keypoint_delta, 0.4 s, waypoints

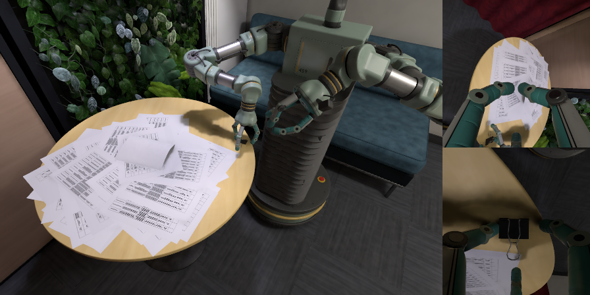R 99 741 804, -10 97 -24, 62 -13 -77, 84, tips 0 -36 147, 39 23 148, -60 34 145. L 142 409 504, -76 61 -23, -57 -79 -24, 63, tips 0 12 147, 10 -6 147, -83 -48 140. Camera 761, 1 70 72, 100 -1 0

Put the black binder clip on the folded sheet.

R497502500506498491493500506t500509500i487492499m484509497 L498500500498497499503504502t500500501i500499500m500500500
